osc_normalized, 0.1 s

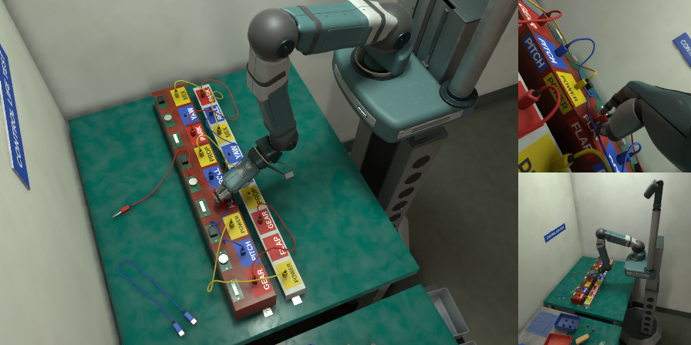R 519 75 89, 45 -8 -89, 85 33 41, 7, tips 13 34 123, 15 68 125, 6 43 71. Base. Camera 688 730 1226, -21 -51 -83, -92 38 0

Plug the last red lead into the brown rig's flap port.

[-0.001, 0.000, 0.003, 0.000, 0.000, 0.000, 0.55, 0.005, -0.008, 0.000, -0.001, -0.007, 0.000, -0.002, 0.001, 0.008, 0.000, 0.000, 0.000]
